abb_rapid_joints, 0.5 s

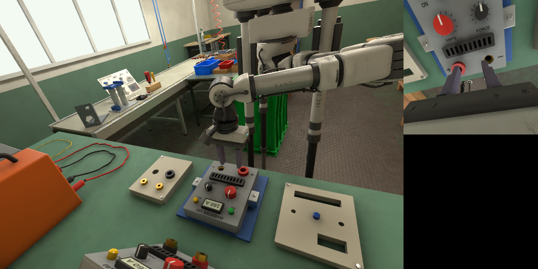R joints -57 100 88 128 81 85 -70, 615 -50 85, 0 0 -100, -1 -100 0, 44. Torso joints 635. Camera 1027 161 468, -70 -51 -50, -49 85 -17
MoveAbsJ [-57.1,100.3,87.8,127.9,80.7,85.3,-70.3], vmax, fine, tool0;
g_MoveTo 43.6;
Set_torso [635.3];

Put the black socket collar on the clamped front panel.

MoveAbsJ [-36.1,102.6,90.9,114.7,78.8,84.1,-96.2], vmax, fine, tool0;
g_MoveTo 49.6;
